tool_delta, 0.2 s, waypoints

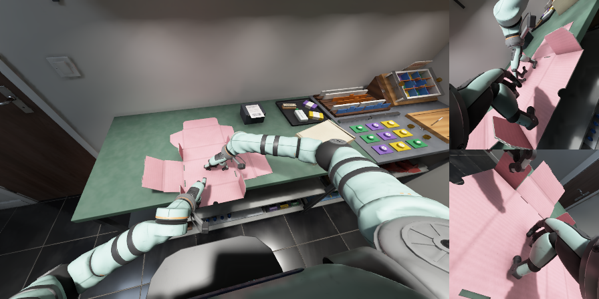R -30 590 365, 0 100 0, -100 0 -4, 31, tips 13 9 91, 13 70 91, 5 36 62. L -78 538 229, 6 97 23, -23 24 -94, 31, tips 12 -9 91, 13 -69 91, 5 -36 62. Base. Head -11 47. Camera 591, 1 77 64, 100 -1 0

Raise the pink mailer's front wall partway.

R502499509500501500504t506497499i499504501m500500500 L505516526500498493499t501500500i500500500m500500500 B500500500 E500500
